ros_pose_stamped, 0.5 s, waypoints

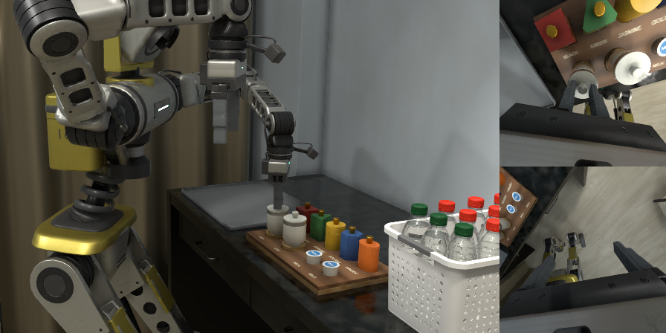R 304 -265 391, 0 0 -100, 0 -100 0, 110. L 351 235 113, 0 0 -100, 0 -100 0, 25. Base. Camera 485 -1259 576, -14 96 -24, 99 14 2
right_pose: {position: {x: 0.3037, y: -0.2649, z: 0.3914}, orientation: {x: -1.000, y: 0.000, z: 0.000, w: 0.001}}
right_gripper: {position: 0.1100}
left_pose: {position: {x: 0.3513, y: 0.2351, z: 0.1133}, orientation: {x: -1.000, y: -0.002, z: 0.000, w: 0.001}}
left_gripper: {position: 0.0248}
base: {forward: 0.0000, left: 0.0000, turn_left: 0.000}

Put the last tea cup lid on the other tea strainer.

left_pose: {position: {x: 0.3510, y: 0.2355, z: 0.1378}, orientation: {x: -1.000, y: -0.002, z: 0.000, w: 0.001}}
left_gripper: {position: 0.0259}
base: {forward: -0.0001, left: 0.0000, turn_left: 0.000}
